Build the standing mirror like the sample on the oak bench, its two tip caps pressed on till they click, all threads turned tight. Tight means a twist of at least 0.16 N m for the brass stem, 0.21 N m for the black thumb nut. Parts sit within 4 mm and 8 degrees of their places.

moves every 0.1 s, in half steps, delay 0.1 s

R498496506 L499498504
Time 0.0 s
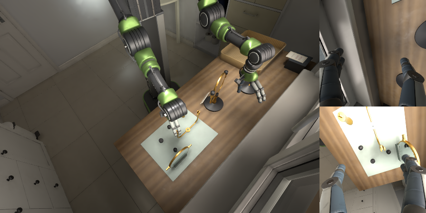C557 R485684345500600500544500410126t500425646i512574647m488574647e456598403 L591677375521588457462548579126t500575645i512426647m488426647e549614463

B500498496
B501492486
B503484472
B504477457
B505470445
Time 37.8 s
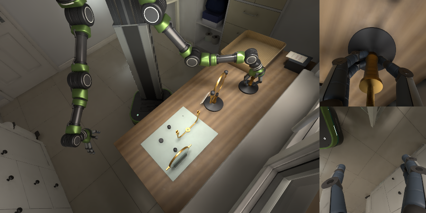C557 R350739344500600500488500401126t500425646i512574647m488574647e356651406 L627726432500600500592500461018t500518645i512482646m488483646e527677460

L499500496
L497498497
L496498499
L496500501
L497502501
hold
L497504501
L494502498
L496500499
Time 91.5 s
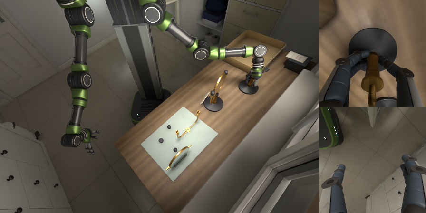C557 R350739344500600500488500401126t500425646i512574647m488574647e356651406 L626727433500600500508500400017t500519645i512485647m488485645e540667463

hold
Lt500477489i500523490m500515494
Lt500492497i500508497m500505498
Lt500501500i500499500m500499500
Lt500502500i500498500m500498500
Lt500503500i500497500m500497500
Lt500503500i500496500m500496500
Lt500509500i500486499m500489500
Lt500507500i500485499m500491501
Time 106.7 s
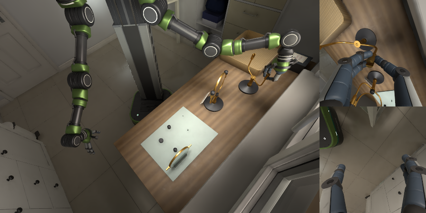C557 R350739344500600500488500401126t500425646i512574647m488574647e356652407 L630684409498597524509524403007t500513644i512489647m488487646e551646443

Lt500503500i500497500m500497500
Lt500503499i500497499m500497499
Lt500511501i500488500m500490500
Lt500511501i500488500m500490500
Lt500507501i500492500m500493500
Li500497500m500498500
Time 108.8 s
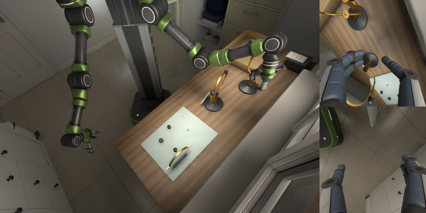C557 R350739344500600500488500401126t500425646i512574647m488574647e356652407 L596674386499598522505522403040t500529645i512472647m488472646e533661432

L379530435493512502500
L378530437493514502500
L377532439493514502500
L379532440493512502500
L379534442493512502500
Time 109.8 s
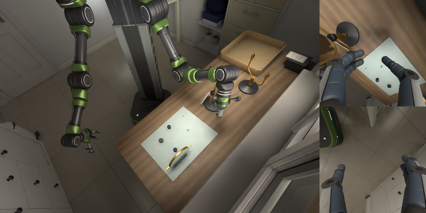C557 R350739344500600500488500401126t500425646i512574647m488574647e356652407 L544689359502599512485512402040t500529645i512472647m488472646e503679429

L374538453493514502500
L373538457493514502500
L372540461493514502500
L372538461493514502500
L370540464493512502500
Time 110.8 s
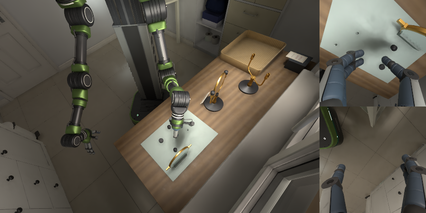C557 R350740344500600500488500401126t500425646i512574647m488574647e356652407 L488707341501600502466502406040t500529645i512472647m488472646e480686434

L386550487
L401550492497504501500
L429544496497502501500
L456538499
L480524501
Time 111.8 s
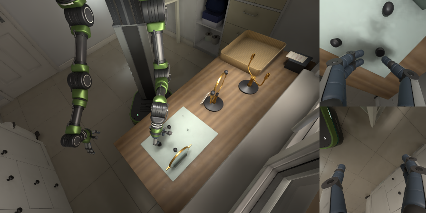C557 R350740344500600500488500401126t500425646i512574647m488574647e356652407 L465720338500600500462500407040t500529645i512472647m488472646e473687438

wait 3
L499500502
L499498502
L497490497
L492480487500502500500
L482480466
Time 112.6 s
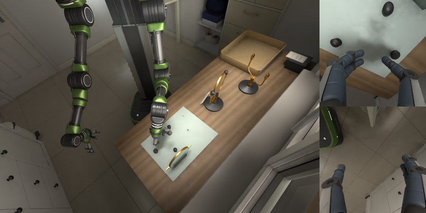C557 R350739344500600500488500401126t500425646i512574647m488574647e356652407 L465719337500600500462500407040t500529645i512472647m488472646e473687436

L472488448500504500500
L466498435500504500500
L465506432500506500500
L471512445
L479514463
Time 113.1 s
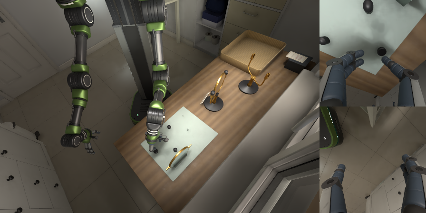C557 R350740344500600500488500401126t500425646i512574647m488574647e356652407 L458719324500600501459501409040t500529645i512472647m488472646e471681424

L490510481
hold
hold
hold
hold
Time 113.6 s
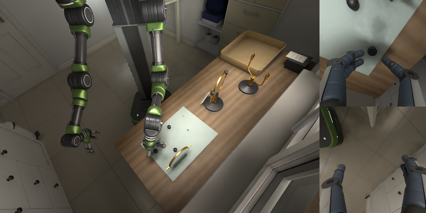C557 R350740344500600500488500401126t500425646i512574647m488574647e356652407 L457720321500600500459500409040t500529645i512472647m488472646e470680422

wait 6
L502500501
hold
hold
hold
L501510503
L501524503498502499500
L501542503
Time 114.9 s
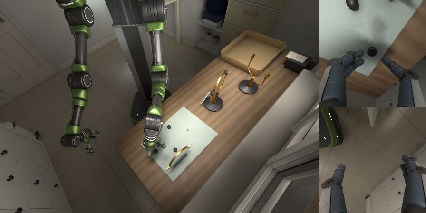C557 R350740344500600500488500401126t500425646i512574647m488574647e356652407 L457721321500600500459500409040t500529645i512472647m488472646e470680423

L499550502
L499548502
L499538502
hold
L499508502
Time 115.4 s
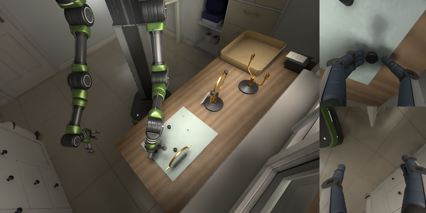C557 R350740344500600500488500401126t500425646i512574647m488574647e356652407 L457731321500600500458500409040t500529645i512472646m488472646e471681424

hold
Lm500500501
hold
Lt500500501
hold
L501502504
L501500504
L501496504502498501500
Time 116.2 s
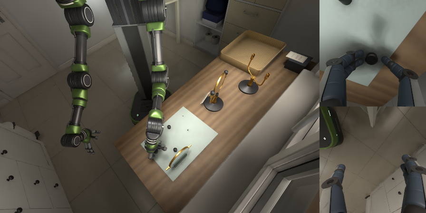C557 R350740344500600500488500401126t500425646i512574647m488574647e356652407 L457731321500600499458500409040t500529646i512472646m488472647e471681424

hold
Lt500500499
hold
Lt500495499i500504500m500505499
Lt500495500i500505500m500506499
hold
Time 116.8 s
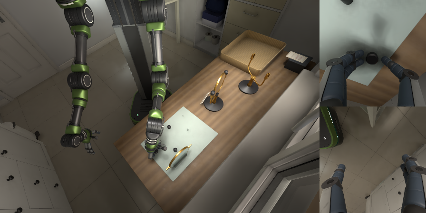C557 R350739344500600500488500401126t500425646i512574647m488574647e356652407 L457730321500600500459500409036t500527645i512474646m488474647e471681424

Lt500496500i500505500m500504500
Lt500496500i500504500m500504500
Lt500496500i500504500m500504500
Lt500496500i500504500m500504500
Lt500501500i500504500m500499500
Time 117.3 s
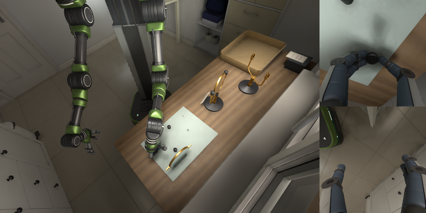C557 R350740344500600500488500401126t500425646i512574647m488574647e356652407 L457730321500600500459500409024t500521645i512480646m488480646e471681424

Lt500501500i500501500m500499500
Lt500496499i500502499m500503499
Lt500491497i500504498m500506498
Lt500493498i500503499m500505499
Lt500494498i500504499m500505499
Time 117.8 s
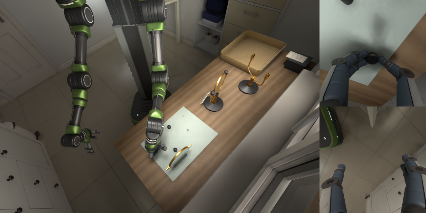C557 R350740344500600500488500401126t500425646i512574647m488574647e356652407 L457730321500600500459500409022t500520645i512481646m488480646e471681424

Lt500494498i500505498
Lm500506498
Lt500493498i500506498
hold
hold
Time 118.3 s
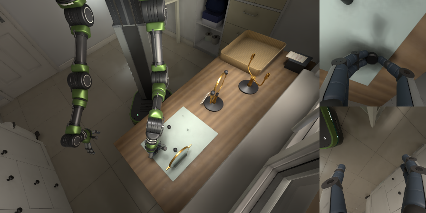C557 R350740344500600500488500401126t500425646i512574647m488574647e356652407 L457730321500600500459500409021t500520645i512481646m488481646e471681424

L502480505m500506498
L507460509t500492498m500507498
L524438517
L542426526
L564416534i500507498
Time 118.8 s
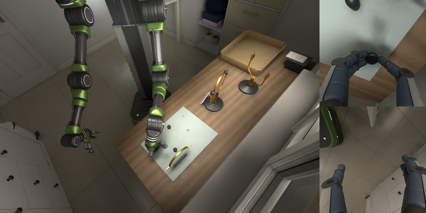C557 R350740344500600500488500401126t500425646i512574647m488574647e356652407 L460722323500600500459500409021t500519645i512481646m488481646e472681425

L579412539t500491497m500508498
L593412544
L598416548500498500500
L601420549500490500500
L603424550500482500500
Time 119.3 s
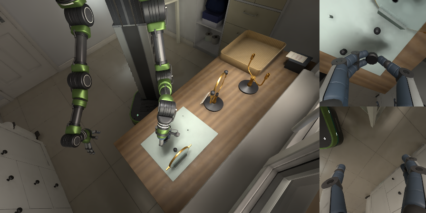C557 R350740344500600500488500401126t500425646i512574647m488574647e356652407 L480704332500600499460499408021t500519645i512481646m488481646e479683428

L605428552502476501500
L606430555502476501500
L606432555502474501500
L608434555501472498500
L607438557501472498500
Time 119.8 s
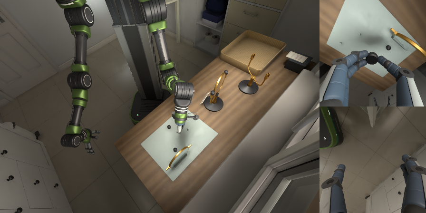C557 R350739344500600500488500401126t500425646i512574647m488574647e356652407 L503689344499600500478499402021t500519645i512481646m488481646e487683429

L608440560501470498500
L607442562502470501500
L609444562502470501500
L609448562501470498500
L611450565501468498500
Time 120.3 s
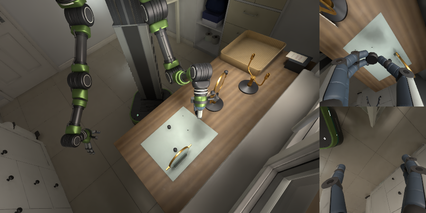C557 R350739344500600500488500401126t500425646i512574647m488574647e356652407 L526677356499600500500500400021t500519645i512481646m488481646e497681429

L610454567501468498500
L610456567500468500500
L609458569500468500500
L611462569501466498500
L610466571501466498500
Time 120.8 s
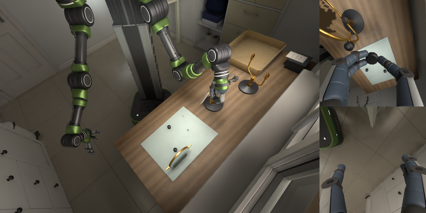C557 R350739344500600500488500401126t500425646i512574647m488574647e356652407 L551668371499600499524499403021t500519645i512481646m488481646e510677431

L610470573501466498500
L609472575500468500500
L610476578500468500500
L610482580501468498500
L610486580501466498500
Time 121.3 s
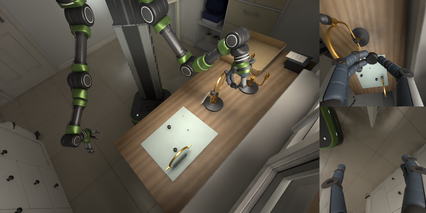C557 R350739344500600500488500401126t500425646i512574647m488574647e356652407 L575663386499600499548500412021t500519645i512481646m488481646e522672436

L609492581501468498500
L606498583501468498500
L606506585501468498500
L604514584501468498500
L601522585501470498500
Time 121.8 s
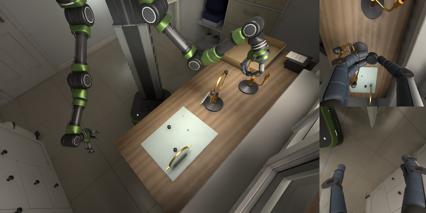C557 R350739344500600500488500401126t500425646i512574647m488574647e356652407 L599663404500600500568500426021t500519645i512481646m488481646e532668444

L597532586500470500500
L592546586500470500500
L587558584501472498500
L575574580501472498500
L563586573501474498500
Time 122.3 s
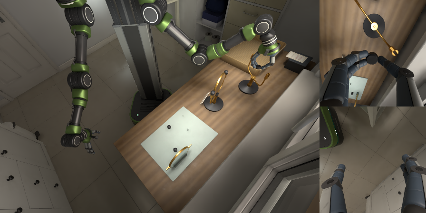C557 R350739344500600500488500401126t500425646i512574647m488574647e356652407 L621676423499600500583501444021t500519645i512481646m488481646e537667453

L547598564501476498500
L532600552501478498500
L519592536499482497500m500509497
L508578524499488497500
L502562513
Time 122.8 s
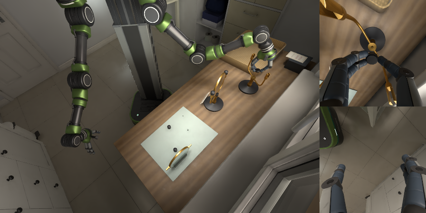C557 R350739344500600500488500401126t500425646i512574647m488574647e356652406 L627694432500600499590500456021t500519645i512481646m488481646e533672459

L500546506
L499526504500498500500
L499510502
hold
L497498501501500498500
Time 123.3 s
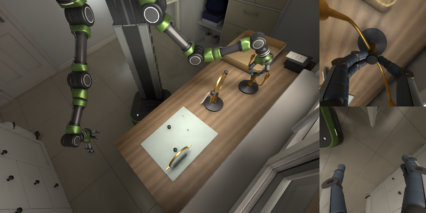C557 R350739344500600500488500401126t500425646i512574647m488574647e356651406 L627701433500600499590500457021t500519645i512481646m488481646e532673459

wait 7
L497498503
hold
hold
hold
hold
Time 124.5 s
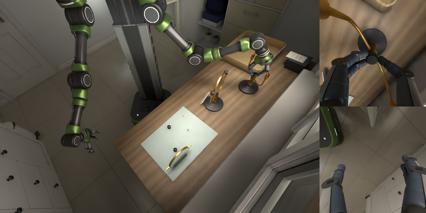C557 R350739344500600500488500401126t500425646i512574647m488574647e356652406 L627701433501600500590499457021t500519645i512481646m488481646e531674459

L497500501499500502500
L497502501
L497506501
L497508503
L497508503
L499508504
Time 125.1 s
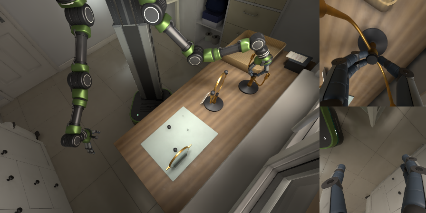C557 R350739344500600500488500401126t500425646i512574647m488574647e356652406 L626702433500600500590500457021t500519645i512481646m488481646e531674459

L499508502
L499506502
L497506501
L497506501
L497506501
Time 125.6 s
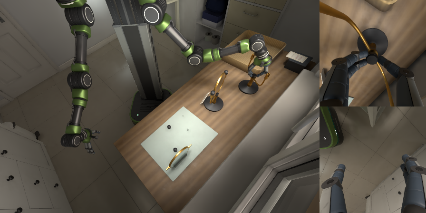C557 R350739344500600500488500401126t500425646i512574647m488574647e356652406 L627704433500600500590500457021t500519645i512482646m488481646e530674459

L497504501
L497502503
hold
hold
L497500501502506501500t500488496m500509497
L497500501502518501500
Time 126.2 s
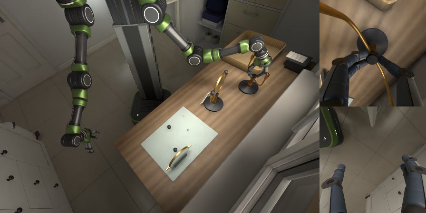C557 R350739344500600500488500401126t500425646i512574647m488574647e356651406 L627705433500600500590500457021t500520645i512482646m488482646e530674459

L497500501500554500500i500507498
L496500501500592500500
L496500501500618500500
L496500501500630500500
L496500501497632501500
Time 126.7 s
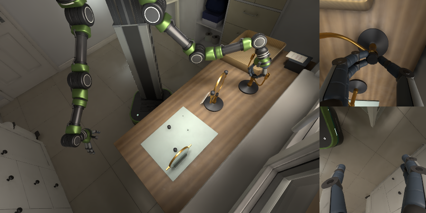C557 R350739344500600500488500401126t500425646i512574647m488574647e356651406 L626705432500600502547502412020t500520645i512482646m488482645e536670462

L496500501497632501500
L496500501497632501500t500489496i500506498m500508497
L494500500497626501500t500492497i500505499m500506498
L494500500497596501500t500497500i500502500m500502500
Lt500501500i500499500m500499500
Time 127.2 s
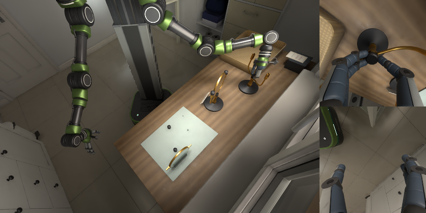C557 R350739344500600500488500401126t500425646i512574647m488574647e356651406 L626705432501600501458501409021t500519645i512481646m488481646e548657461

L497500503499482502500t500503500i500498500m500499500
L497500503500422500500t500504500i500497500m500497500
L499498504500382500500
L497496501500368500500
L499496502498364499500t500502500i500498500m500498500
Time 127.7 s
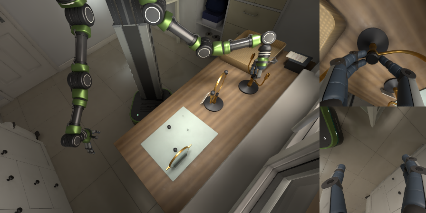C557 R350739344500600500488500401126t500425646i512574647m488574647e356651406 L626705433500600501506501400029t500524645i512478647m488478646e541665462

L499498502499364497500t500501500i500499500
L499498502499364497500
L499498502501372498500t500498500i500502500m500502500
L500496500499404497500t500497499i500503499
L500496500499442497500t500493498i500506498m500505499
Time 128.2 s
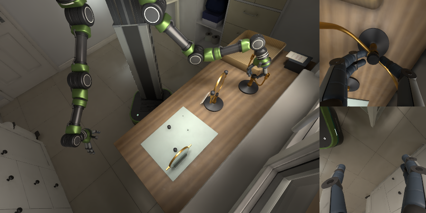C557 R350739344500600500488500401126t500425646i512574647m488574647e356651406 L626705433500600501585501447028t500524645i512478646m488478646e531674460

L497498501500480500500t500489496i500509497m500508498
L497498503500510500500t500488496i500509497m500508497
L497498503500554500500t500488496i500509498m500508498
L495498502500592500500
L495496502500618500500t500488496
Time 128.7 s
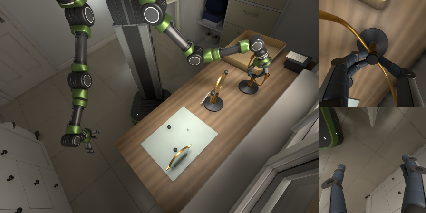C557 R350739344500600500489500401126t500425646i512574647m488574647e356652406 L626705432500600501576501435021t500520644i512482645m488483645e532673461

L495498502500630500500m500506498
L497498503497632501500
L496496501497634501500
L495496502497632501500
L496496501497626501500t500491497i500507498m500504499
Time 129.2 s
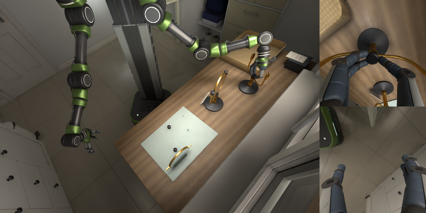C557 R350739344500600500488500401126t500425646i512574647m488574647e356652406 L626705432501600501490502400021t500520644i512482646m488483645e543663462

L496496501497594501500t500497499i500502499m500502499
Lt500501500i500499500m500499500
L497498501499482502500t500503500i500499500m500499500
L499498502500422500500i500499500m500499500
L499498502500382500500
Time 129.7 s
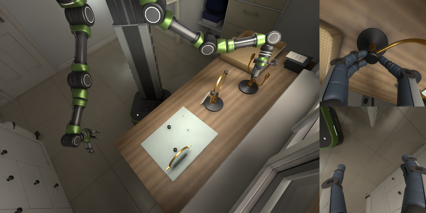C557 R350739344500600500489500401126t500425646i512574647m488574647e356651406 L626705433500600501477501403026t500523644i512479646m488480646e547659462

L499498502498368499500t500499500
L497498501498364499500
L499498502498364499500t500498500
L499498502501364498500i500501500
L501496503501372498500t500502501i500499500m500498501
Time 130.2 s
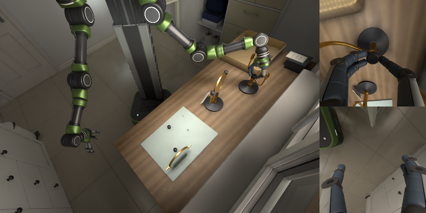C557 R350739344500600500488500401126t500425646i512574647m488574647e356651406 L626705433499600501562501422026t500523644i512479646m488481645e534672461

L499496502499404497500t500498500i500502500m500501500
L499496502499442497500t500494499i500505499m500505499
L497498501500480500500t500488497i500509498m500509498
L497498501500510500500t500488496i500509497m500509497
L497498501500552500500
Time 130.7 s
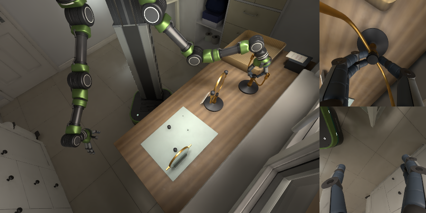C557 R350739344500600500489500401126t500425646i512574647m488574647e356652406 L626705432500600500589500454021t500521644i512482646m488483645e530674459

L495498502500592500500t500487495i500510497m500509497
L495498502500618500500t500487496
L495498502500630500500
L496498501497632501500
L496498501497632501500
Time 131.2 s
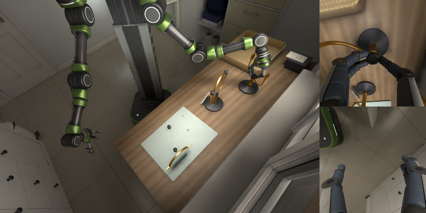C557 R350739344500600500488500401126t500425646i512574647m488574647e356652406 L626705432500600502529501404020t500520644i512482646m488483645e538668462

L496498501497632501500
L496498501497624501500t500491497i500508498m500506498
L496496501497594501500t500497499i500503499m500502499
Lt500501500i500499500m500499500
L497498501500482500500t500502500i500499500m500499500
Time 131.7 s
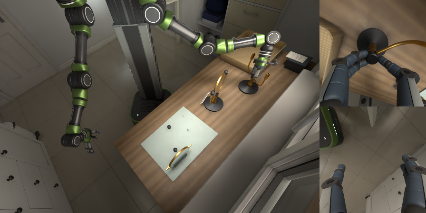C557 R350739344500600500489500401126t500425646i512574647m488574647e356651406 L626705432500600500452500412023t500521644i512480646m488482646e549656461

L497498501500422500500t500503500i500498500m500498500
L499500502500380500500
L499498502500366500500t500501500
L499498502500364500500
L499496502499366497500i500498500m500498500
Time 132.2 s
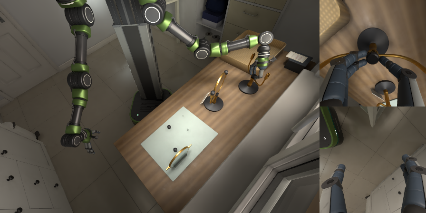C557 R350739344500600500488500401126t500425646i512574647m488574647e356651406 L626705433499600501527502404027t500523644i512478646m488480646e538668462

L499496502499366497500t500501501m500497501
L499496502499372497500i500501500m500499501
L500498500499404497500t500497500i500504500m500503500
L500498500499440497500t500492497i500508498m500507498
Lt500489496i500509497m500509497
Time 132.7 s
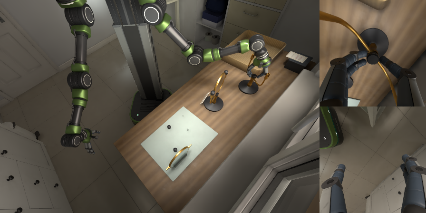C557 R350739344500600500488500401126t500425646i512574647m488574647e356652406 L626705432500600500590500456023t500521644i512481646m488482645e530674459

L497498503500490500500t500501501i500497501m500497501
L497496503t500503502
Li500496501m500495502
hold
L499498502500502500500t500496500i500504500m500503500
